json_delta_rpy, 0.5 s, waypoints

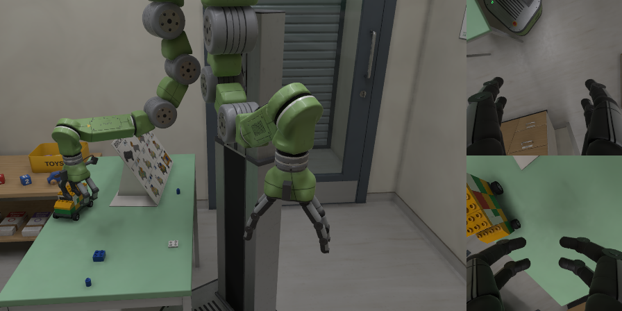R 417 -230 840, -2 -3 -100, -42 91 -2, 48, tips 18 -34 134, 18 30 132, -18 30 132, -18 -30 131. L 178 555 1066, 0 0 -100, -65 76 0, 126, tips 18 74 147, 18 -74 147, -18 -74 147, -18 74 147. Base. Camera 612 1027 1507, -50 -77 -40, -84 55 0

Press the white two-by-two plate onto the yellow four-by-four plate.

{"right": {"position": {"x": -71.6, "y": 119.7, "z": -14.6}, "rotation": {"roll": 1.0, "pitch": -0.5, "yaw": -22.5}, "grip": 0.29, "thumb": {"thumb_x": 0.0, "thumb_y": 5.3, "thumb_z": -3.6}, "index": {"index_x": 0.0, "index_y": -4.6, "index_z": -2.2}, "middle": {"middle_x": 0.0, "middle_y": -4.6, "middle_z": -2.5}, "ring": {"ring_x": 0.0, "ring_y": 3.8, "ring_z": -2.2}}, "left": {"position": {"x": 0.2, "y": -0.1, "z": -0.1}}}
